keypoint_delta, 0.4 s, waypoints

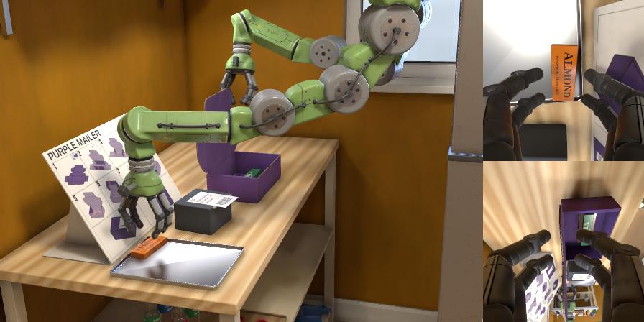R -26 419 1938, -11 94 -33, 93 -2 -37, 30, tips 18 -23 146, 18 23 146, -18 23 146, -18 -22 146. L -248 593 1337, 0 100 0, -90 0 44, 50, tips 19 33 146, 18 -33 146, -18 -33 146, -18 33 146. Base. Camera 656, -1 31 95, 100 4 0

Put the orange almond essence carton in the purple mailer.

R500500500505500498496500502t500501500i500501500m500500500r500500500 L503539498496499503504499499t500500500m500500500r500500500 B500500500
